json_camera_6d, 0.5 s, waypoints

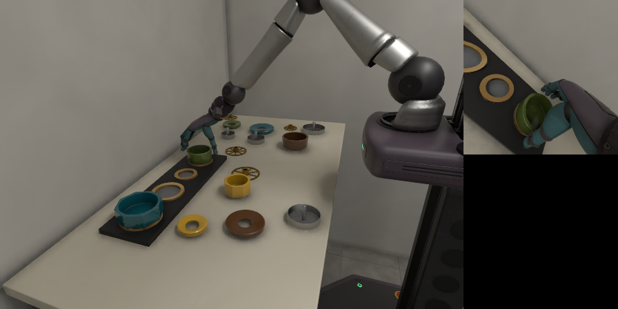R -114 -19 1056, -3 90 44, -98 -11 17, 96, tips 15 -11 123, 21 106 124, 4 105 125, -13 104 122, -28 101 104. Base. Camera 490, -5 -90 -42
{"arm": {"position": [-0.114, -0.019, 1.056], "rotation": [-0.205, 0.424, -0.882, -0.978, -0.115, 0.172], "gripper": 0.096, "thumb": [0.015, -0.011, 0.123], "index": [0.021, 0.106, 0.124], "middle": [0.004, 0.105, 0.125], "ring": [-0.013, 0.104, 0.122], "little": [-0.028, 0.101, 0.104]}, "base": [0.000, 0.000, 0.000]}

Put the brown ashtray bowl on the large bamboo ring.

{"arm": {"position": [0.074, -0.073, 1.101], "rotation": [-0.533, 0.377, -0.757, -0.846, -0.246, 0.473], "gripper": 0.096, "thumb": [0.015, -0.019, 0.119], "index": [0.021, 0.114, 0.120], "middle": [0.004, 0.112, 0.122], "ring": [-0.013, 0.113, 0.118], "little": [-0.028, 0.110, 0.098]}, "base": [0.000, 0.000, 0.000]}
